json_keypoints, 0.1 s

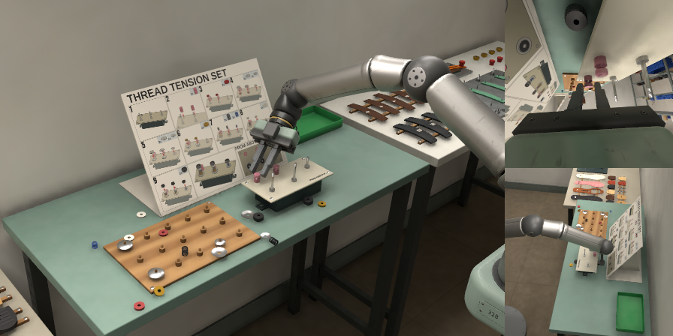R 209 -633 929, 73 23 -64, -30 96 0, 21. Base. Camera 1103 297 1685, -59 -63 -50, -75 66 4
{"arm": {"points": [121.7, -660.0, 1006.6, 215.4, -652.4, 929.2, 203.3, -613.4, 929.2]}, "base": [0.0, 0.0, 0.000]}

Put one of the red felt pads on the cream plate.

{"arm": {"points": [138.7, -650.3, 1028.0, 231.3, -646.3, 949.1, 220.7, -606.9, 949.1]}}
